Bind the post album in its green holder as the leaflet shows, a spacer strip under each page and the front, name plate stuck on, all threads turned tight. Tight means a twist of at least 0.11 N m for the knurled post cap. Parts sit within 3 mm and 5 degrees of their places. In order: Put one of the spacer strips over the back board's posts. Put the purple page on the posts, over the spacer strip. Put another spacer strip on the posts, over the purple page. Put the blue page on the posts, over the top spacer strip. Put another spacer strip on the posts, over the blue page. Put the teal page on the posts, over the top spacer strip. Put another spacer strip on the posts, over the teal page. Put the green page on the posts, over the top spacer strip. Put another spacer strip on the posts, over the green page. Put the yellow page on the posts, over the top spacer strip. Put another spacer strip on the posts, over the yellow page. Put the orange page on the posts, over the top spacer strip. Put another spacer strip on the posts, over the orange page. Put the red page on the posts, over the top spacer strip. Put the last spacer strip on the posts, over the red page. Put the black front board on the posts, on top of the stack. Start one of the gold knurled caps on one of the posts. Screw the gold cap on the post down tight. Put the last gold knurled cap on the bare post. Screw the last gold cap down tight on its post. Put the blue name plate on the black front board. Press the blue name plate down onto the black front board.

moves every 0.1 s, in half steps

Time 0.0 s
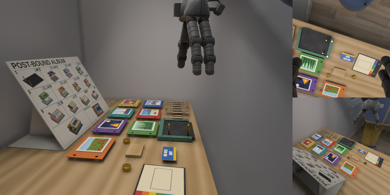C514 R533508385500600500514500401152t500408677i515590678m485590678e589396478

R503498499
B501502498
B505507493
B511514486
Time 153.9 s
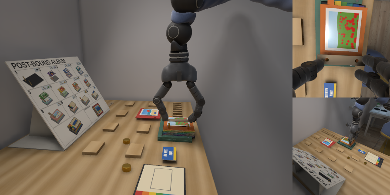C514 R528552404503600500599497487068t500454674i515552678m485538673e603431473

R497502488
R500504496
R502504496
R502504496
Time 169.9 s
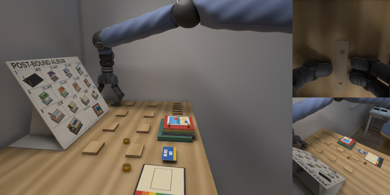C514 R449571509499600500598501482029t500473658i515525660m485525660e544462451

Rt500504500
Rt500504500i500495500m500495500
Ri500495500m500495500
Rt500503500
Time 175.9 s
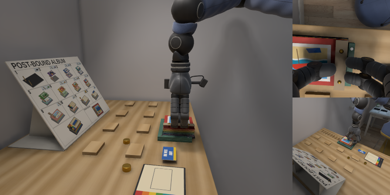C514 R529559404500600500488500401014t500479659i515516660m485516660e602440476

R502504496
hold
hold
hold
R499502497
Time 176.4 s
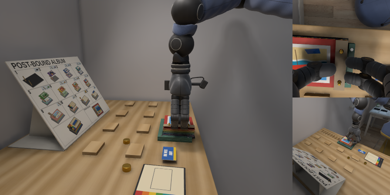C514 R529560404500600500488500401014t500479659i515516660m485516660e602440476

R499504497
R501502498
hold
hold
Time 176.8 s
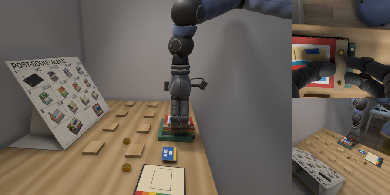C514 R529561404500600500488500401014t500479659i515516660m485516660e602441476

hold
Rt500502499i500499499m500498499
Rt500501500i500499500m500499500
Rt500498500i500502500m500502500
Rt500497500i500503500m500503500
Rt500495500i500505500m500505500
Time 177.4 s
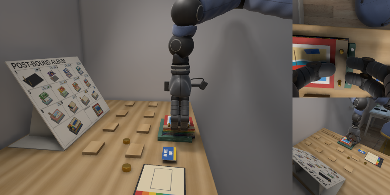C514 R529561404500600500488500401018t500478659i515518660m485518660e602441476

Rt500495500i500505500m500505500
Rt500496500
Rt500497500
hold
Rt500499500
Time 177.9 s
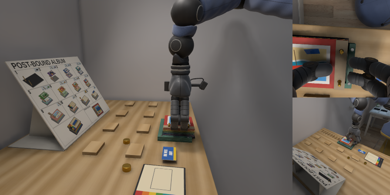C514 R529561404500600500488500401026t500474659i515522660m485522660e602441476

Rt500501500
Rt500501500
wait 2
R499480488t500492500i500509500m500509500
R494462475t500487505i500518508m500518508
R487466455502488501500t500482515i500524518m500524518e469472482
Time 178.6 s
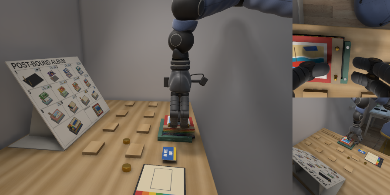C514 R528556401499600500489500401046t500465661i515534665m485534665e601438475

R485480441501476498500t500477517i500521515m500521515e450474475
R483490440501468498500e447484476
R482496446500464500500i500508503m500508503e455490482
R487496450499462502500m500505501
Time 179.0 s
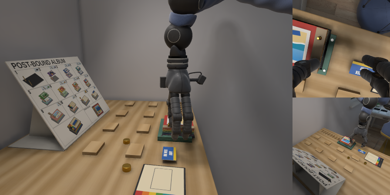C514 R524555389500600501513501401085t500444677i515552678m485552678e589433469

R488496453497462501500
R487498455498460499500t500501499i500501500
R488498458500462500500
R488498458500462500500e468492483
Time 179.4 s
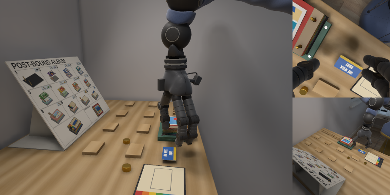C514 R522555380500600500541500409087t500445676i515554678m485554678e579431464

R490498458499462502500e471494482
R489498460499462502500e471496482
R491498461498462499500e471498482
R489498460498462499500
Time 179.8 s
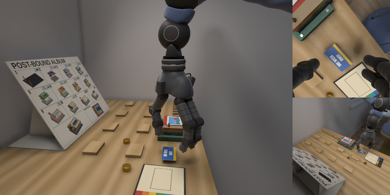C514 R519555372500600500565500424087t500445676i515554678m485554678e571429459

R489498460500462500500
R490498458500462500500
R488496458500464500500
R488496458499462502500e469494475
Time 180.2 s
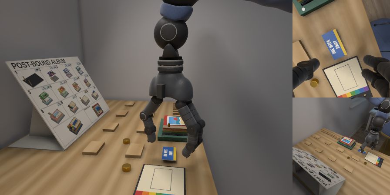C514 R517555363500600500584500445087t500445676i515554678m485554678e563428453

R489498456499462502500e468494473
R488500453500462500500e464498473
R485500450500462500500e461500469
R483502444500462500500e456500465
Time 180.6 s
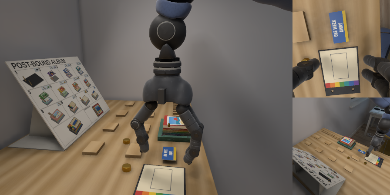C514 R514555355500600500595500468087t500445676i515554678m485554678e554426445

R483504440500466500500e452502461
R486510443500480500500e453508464
R490514454e462512472
R494510473e482510492
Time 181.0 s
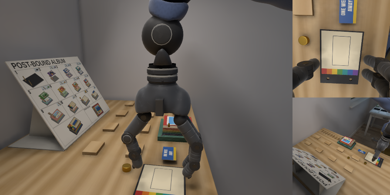C514 R511558343500600500599500484087t500445676i515554678m485554678e544427436

hold
hold
hold
R501510498500498500500
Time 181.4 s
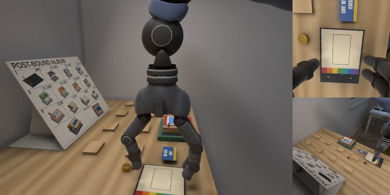C514 R511558343500600500599500483087t500445676i515554678m485554678e543427436

R503522499
R503530499
R503528497
R502524496
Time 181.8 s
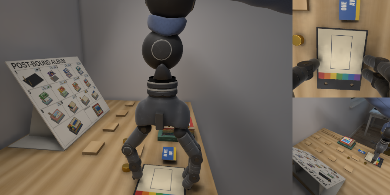C514 R511565343500600500599500484087t500445676i515554678m485554678e541432436

R502516496
R502508496
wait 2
Rt500505500i500496500m500496500
Ri500495500m500495500
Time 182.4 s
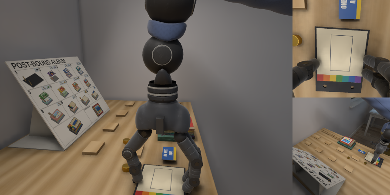C514 R511566343500600500599500484087t500445676i515554678m485554678e540433436

Rt500506500
Rt500505500i500495500m500495500
Ri500495500m500495500
Rt500500501i500495500m500499500
Rt500503500i500499500m500497500
Rt500507500i500497500m500495500
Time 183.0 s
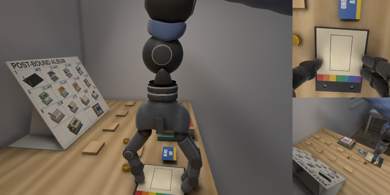C514 R511566343500600500599500484079t500449677i515551678m485551678e540433436

R499498497t500509499i500494500m500493500
R501490498
R501478498i500493500m500492500e513484506
R501460498e520472505
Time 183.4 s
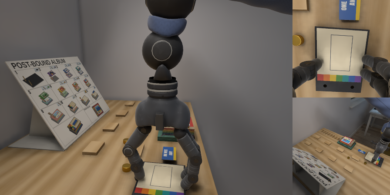C514 R511564343500600500599500484078t500450677i515551678m485551678e541432436

R501448498e526466505
R501436503e536460512
R505428513e548456519
R512434541500498500500e567464541
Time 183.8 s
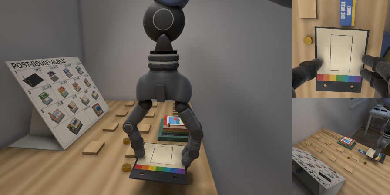C514 R512550345500600500599500485078t500450677i515551678m485551678e548423437

R520450568e583480559
R524472589e591498571
R525488597e591510571
R525496597e590516569
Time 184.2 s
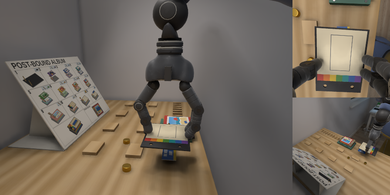C514 R516545365499600499599500485078t500450677i515551678m485551678e567421451

R525498597501498498500e590518562
R527498597e594520560
R527498597502498501500e596522556
R526496599e597526552
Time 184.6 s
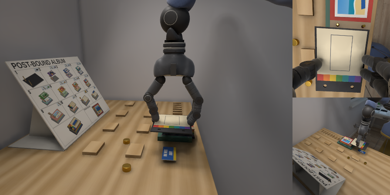C514 R522545387500600499599500487078t500450677i515551678m485551678e587424464

R527496597e594526544
R525498597503498499500e589528540
R525498597e587528535
R524500594e583528530
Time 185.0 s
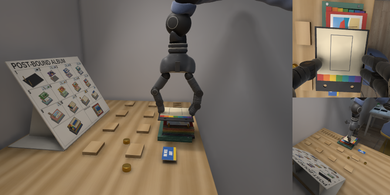C514 R527545408500600499599500488078t500450677i515551678m485551678e607430473

R523504587e574530526
R517510574e558530522
R515516559e545528518
R512520542e529526513
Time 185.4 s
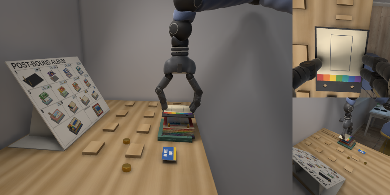C514 R531548424500600499599500488078t500450677i515551678m485551678e621436478

R507520527e519524511
R505514513e511514505
hold
hold
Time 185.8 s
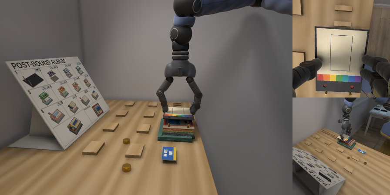C514 R532551427500600500599500488078t500450677i515551678m485551678e623438479

hold
R499496497
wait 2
R499496497
hold
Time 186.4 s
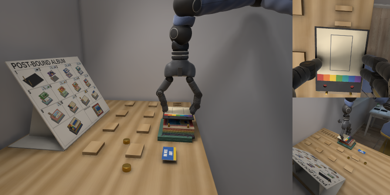C514 R532551427500600500599500488078t500450677i515551678m485551678e623438479

hold
hold
R500498485500498500500
R499498473
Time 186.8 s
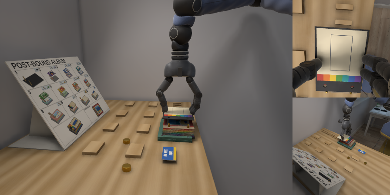C514 R531551425500600500599500489078t500450677i515551678m485551678e622438479

R497498468501500498500
R497498468499500497500
R498500471
R498500479
